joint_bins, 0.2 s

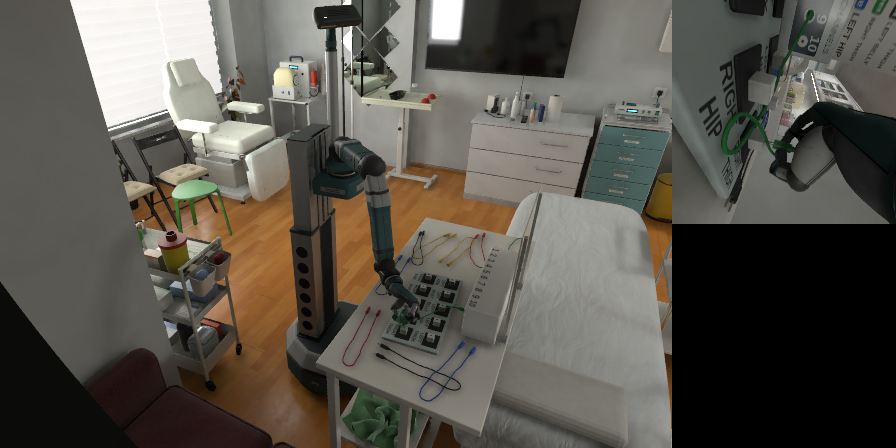R joints 49 76 86 -58 -64, 506 -540 912, 6 -89 -46, 98 -3 20, 1, tips 18 35 106, 19 57 107, 6 45 62. Torso joints 798. Base. Camera 770 -1611 1915, -37 79 -49, 91 41 -3

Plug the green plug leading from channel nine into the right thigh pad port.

128 130 127 128 128 0 128 128 128 128 128 128 128 128 128 128 128 128 128
